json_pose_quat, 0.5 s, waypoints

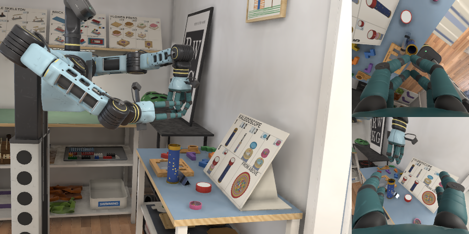R 387 -368 315, 66 74 -7, 73 -63 24, 112, tips 19 -66 131, 19 66 131, -19 66 131, -19 -66 131. L 473 -150 285, 0 1 -100, -79 -62 0, 0, tips 19 6 131, 19 -7 131, -19 -7 130, -19 7 130. Camera 280 -1559 501, 13 98 -17, 99 -12 5
{"right": {"position": [0.387, -0.368, 0.315], "rotation": [0.200, -0.625, -0.379, -0.652], "gripper": 0.112, "thumb": [0.019, -0.066, 0.131], "index": [0.019, 0.066, 0.131], "middle": [-0.019, 0.066, 0.131], "ring": [-0.019, -0.066, 0.131]}, "left": {"position": [0.473, -0.150, 0.285], "rotation": [0.003, -0.899, 0.437, 0.001], "gripper": 0.000, "thumb": [0.019, 0.006, 0.131], "index": [0.019, -0.007, 0.131], "middle": [-0.019, -0.007, 0.130], "ring": [-0.019, 0.007, 0.130]}}

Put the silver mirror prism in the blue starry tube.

{"right": {"position": [0.424, -0.357, 0.287], "rotation": [0.093, -0.653, -0.409, -0.630], "gripper": 0.081, "thumb": [0.019, -0.046, 0.131], "index": [0.019, 0.047, 0.131], "middle": [-0.019, 0.047, 0.131], "ring": [-0.019, -0.047, 0.131]}, "left": {"position": [0.485, -0.078, 0.254], "rotation": [-0.019, -0.914, 0.399, -0.068], "gripper": 0.054, "thumb": [0.019, 0.035, 0.132], "index": [0.019, -0.037, 0.132], "middle": [-0.019, -0.036, 0.131], "ring": [-0.019, 0.036, 0.131]}}
